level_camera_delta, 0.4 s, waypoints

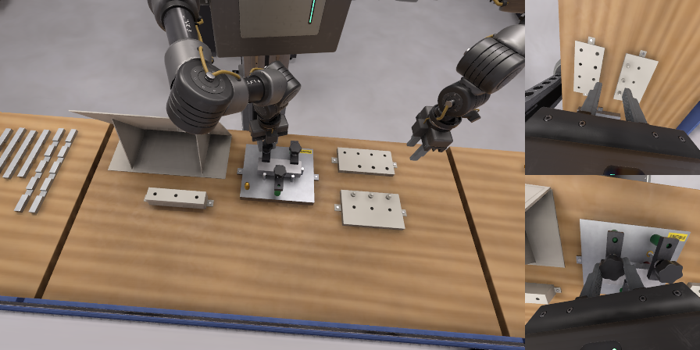R 39 745 518, 0 100 0, 97 0 26, 36. L 453 631 435, 0 100 0, -7 0 -100, 38. Base. Camera 857, 3 88 48, 100 -3 0

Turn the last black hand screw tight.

R500500502500607500490 L500500501 B500500500
